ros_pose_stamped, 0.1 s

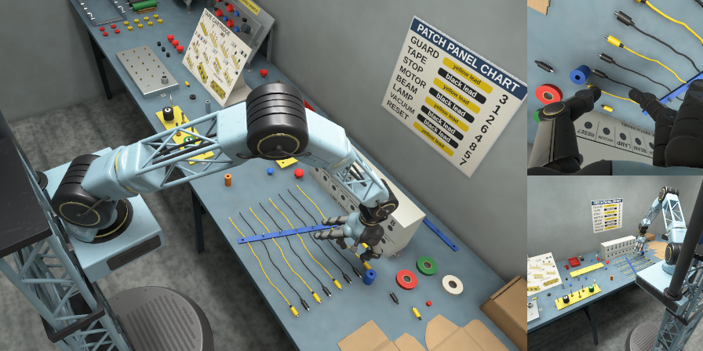R 695 -366 109, -1 1 -100, -37 93 1, 48, tips 0 -37 176, 30 122 160, 0 35 178, -30 125 156. Base. Camera 20 -698 1228, 41 51 -76, 82 -57 6
pose: {position: {x: 0.6954, y: -0.3659, z: 0.1090}, orientation: {x: 0.186, y: -0.982, z: -0.004, w: 0.002}}
gripper: {position: 0.0483}
thumb: {thumb_x: 0.0000, thumb_y: -0.0370, thumb_z: 0.1757}
index: {index_x: 0.0303, index_y: 0.1217, index_z: 0.1597}
middle: {middle_x: 0.0000, middle_y: 0.0346, middle_z: 0.1779}
ring: {ring_x: -0.0303, ring_y: 0.1251, ring_z: 0.1565}
base: {forward: 0.0000, left: 0.0000, turn_left: 0.000}

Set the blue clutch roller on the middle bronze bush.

pose: {position: {x: 0.7094, y: -0.4204, z: 0.1028}, orientation: {x: 0.161, y: -0.987, z: -0.001, w: -0.001}}
gripper: {position: 0.0478}
thumb: {thumb_x: 0.0000, thumb_y: -0.0371, thumb_z: 0.1756}
index: {index_x: 0.0303, index_y: 0.1245, index_z: 0.1568}
middle: {middle_x: 0.0000, middle_y: 0.0342, middle_z: 0.1783}
ring: {ring_x: -0.0303, ring_y: 0.1247, ring_z: 0.1559}
